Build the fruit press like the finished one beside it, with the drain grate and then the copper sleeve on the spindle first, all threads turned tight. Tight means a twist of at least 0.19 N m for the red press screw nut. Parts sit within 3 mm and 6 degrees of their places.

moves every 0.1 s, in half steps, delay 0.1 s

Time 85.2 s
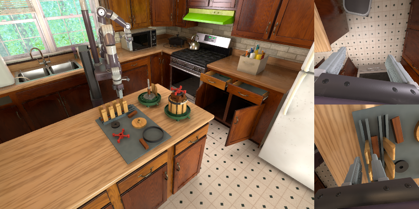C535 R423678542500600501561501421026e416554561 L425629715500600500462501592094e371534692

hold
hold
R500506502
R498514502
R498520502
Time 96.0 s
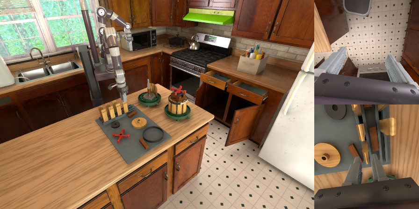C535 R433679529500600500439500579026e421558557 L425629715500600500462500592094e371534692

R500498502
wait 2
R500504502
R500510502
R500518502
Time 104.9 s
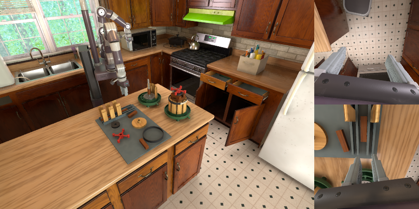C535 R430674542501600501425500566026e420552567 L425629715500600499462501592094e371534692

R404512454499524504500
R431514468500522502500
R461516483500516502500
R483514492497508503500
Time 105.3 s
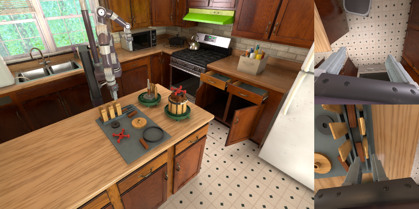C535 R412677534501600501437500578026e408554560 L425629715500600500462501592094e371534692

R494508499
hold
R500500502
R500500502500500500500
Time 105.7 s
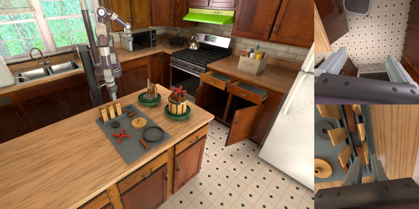C535 R411678533500600500439500579026e408556558 L425629715500600500462501592094e371534692

hold
hold
R500504500
R500512502
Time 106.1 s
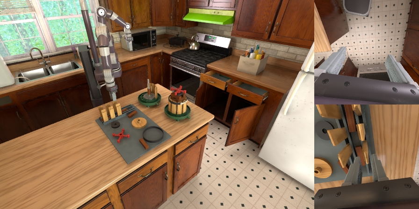C535 R411679533500600500439500579026e408556558 L425629715500600500462501592094e371534692

R500522502
R500526502
R500518500
R500508502
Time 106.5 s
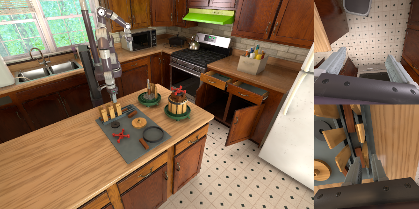C535 R411683533500600500439499579026e408559555 L425629715500600500462501592094e371534692

R500502502
R500500502500500500474
hold
hold
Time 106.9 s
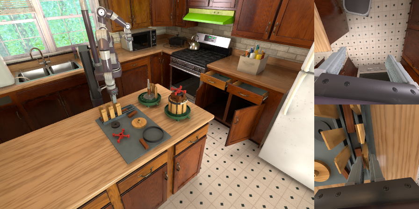C535 R411684533500600500439499579005e408560553 L425629715500600500462501592094e371534692

hold
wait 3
R500494502
R500486502
R500470502
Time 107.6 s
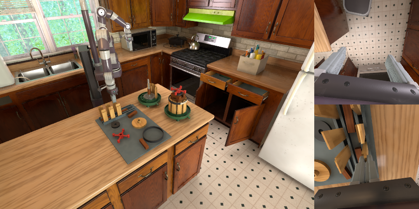C535 R411684533500600500439499579005e408560554 L425629715500600500462500592094e371534692

R503458507
R515454516500506500500
R527456526500518500500
R542464540500544498500
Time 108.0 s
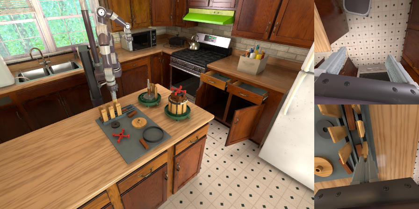C535 R413675535500600500441500581005e408554560 L425629715500600500462500592094e371534692

R554474553500570498500
R563484569502592498500
R568490583502602498500
R570492589500608498500
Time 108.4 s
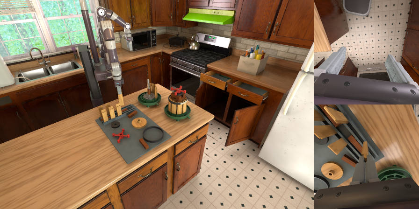C535 R425671546500600500491500600005e414549570 L425629715500600500462500592094e371534692

R568494589500610498500
R566496590503610497500
R568498591503610497500
R566498590503608497500
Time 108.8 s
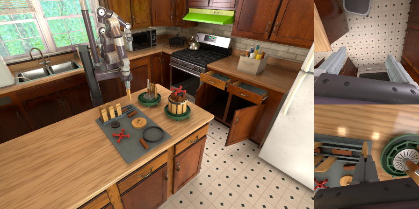C535 R439670565499600499565501576005e421547580 L425629715500600500462500592094e371534692

R566496590503610497500
R568496593503610497500
R568498591503610497500
R565498588503610497500
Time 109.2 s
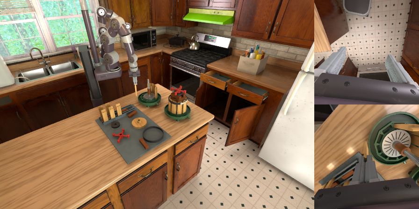C535 R453669583500600499600501508005e429546591 L425629715500600500462500592094e371534692

R560498581502608498500
R550498562502602498500
R539500537502592498500
R533504501502566498500
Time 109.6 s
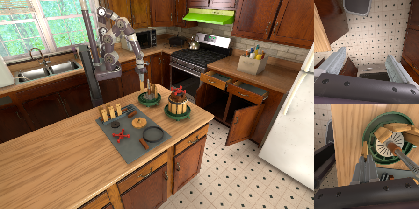C535 R464669597499600499578500437005e435548599 L426629715500600500462500592094e371534692

R530510476502538498500
R521512472502516498500
R512512482500506500500
R504508493
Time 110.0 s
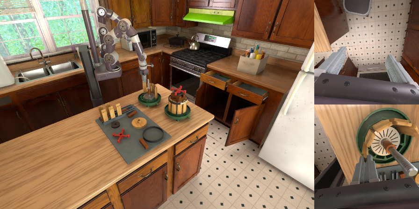C535 R470671594500600501560501420005e440550598 L426629715500600500462501592094e371534692

hold
hold
hold
hold
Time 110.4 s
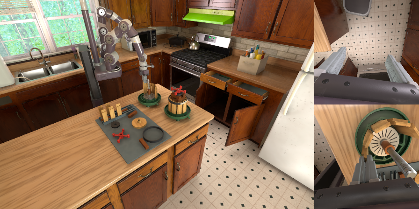C535 R470672593499600500559501420005e442551597 L425629715500600499462501592094e371534692

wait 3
R498498500
hold
hold
R498500500
R498502500
R498506500
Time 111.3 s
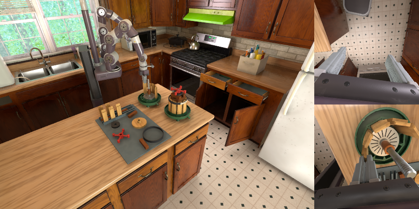C535 R470672593499600500559501420005e442551597 L425629715500600500462501592094e371534692

R496508501
R496510501
R498510502
R500510500
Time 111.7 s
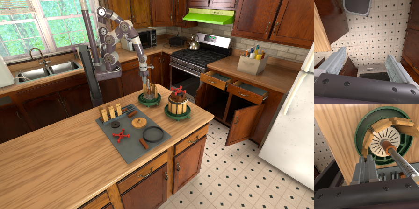C535 R470674593499600500559501420005e443553597 L425629715500600500462501592094e371534692

R498510500
R498510500
R498510500
R498510500
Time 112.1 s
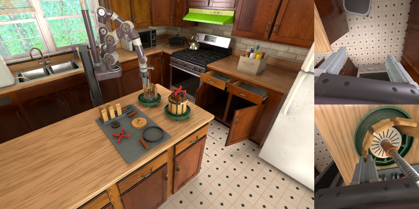C535 R470677593499600500559501420005e445554596 L425629715500600500462501592094e371534692

R498510500
R498508500
R498506500
R498504502
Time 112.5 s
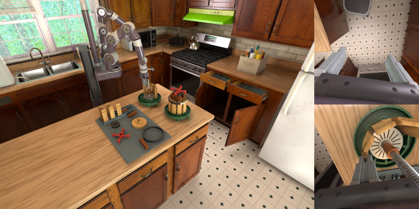C535 R470679593499600500559501420005e447556596 L425629715500600500462501592094e371534692

hold
hold
hold
R500500500500500500500
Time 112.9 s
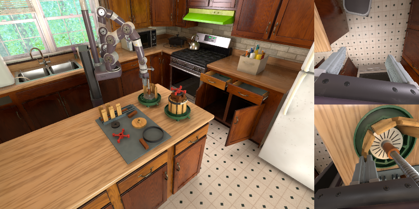C535 R470679593500600500559500420005e447556596 L425629715500600499462501592094e371534692

hold
hold
hold
R498498500
hold
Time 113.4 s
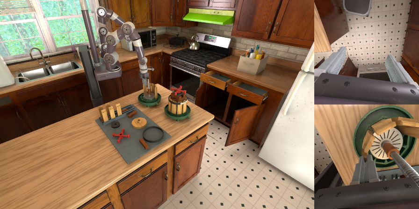C535 R470679593499600500559500420005e447556596 L425629715500600500462501592094e371534692

hold
hold
R498498500500500500521
hold
hold
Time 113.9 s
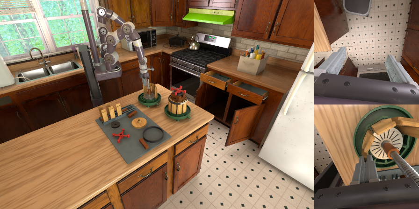C535 R470679593499600500559501420006e447556596 L425629715500600500462501592094e371534692

hold
hold
R498494502
R496484499
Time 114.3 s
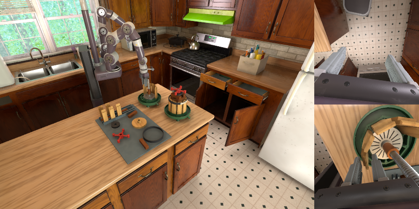C535 R470679593499600500559501420026e447556596 L425629715500600500462501592094e371534692

R492470490
R481464475
R461476446
R442490418
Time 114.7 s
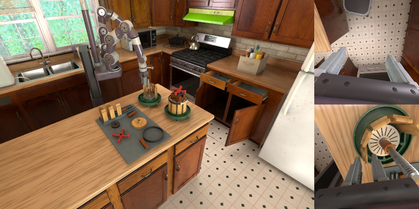C535 R469674591500600500559501420026e442552595 L426629715500600499462501592094e371534692

R430500399
R426500391
R422500389
R422500389498498502500
